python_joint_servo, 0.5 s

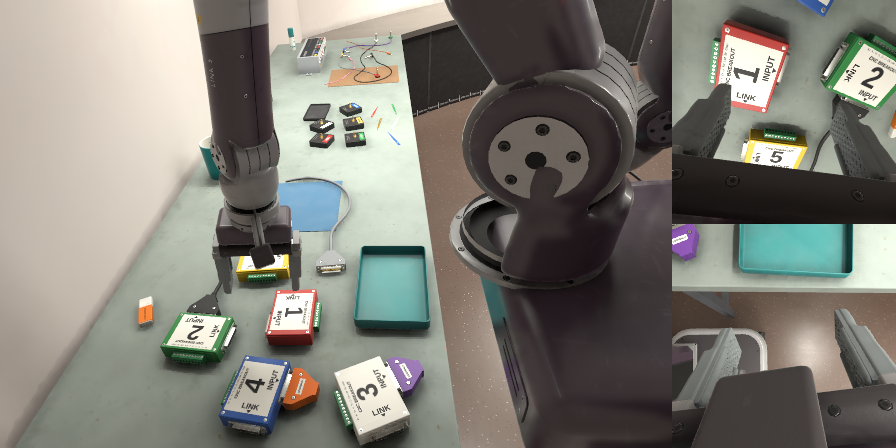R joints -49 30 28 123 -34 -36 -19, 250 142 146, 7 58 -81, 97 14 18, 86. L joints 65 26 35 108 -23 3 -34, 198 501 112, 3 13 -99, -16 98 12, 88. Torso joints 783. Camera -245 310 555, 79 12 -61, 8 -99 -10
right.servo_j([-0.853, 0.523, 0.488, 2.140, -0.592, -0.636, -0.329])
right.gripper.move(0.086)
left.servo_j([1.138, 0.459, 0.613, 1.885, -0.394, 0.059, -0.587])
left.gripper.move(0.088)
torso.move(0.783)

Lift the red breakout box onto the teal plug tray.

right.servo_j([-0.928, 0.578, 0.450, 2.132, -0.598, -0.636, -0.018])
left.servo_j([1.047, 0.567, 0.570, 1.826, -0.281, 0.214, -0.727])
